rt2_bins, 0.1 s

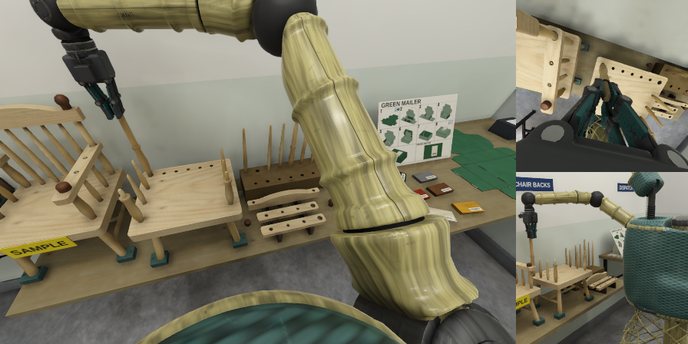R 797 132 518, 0 -1 -100, -17 -99 1, 10. Base. Head -24 43. Camera 126 -34 779, 67 -29 -68, -40 -92 0

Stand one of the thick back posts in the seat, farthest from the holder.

0 128 129 123 128 128 128 254 128 128 128 128 128
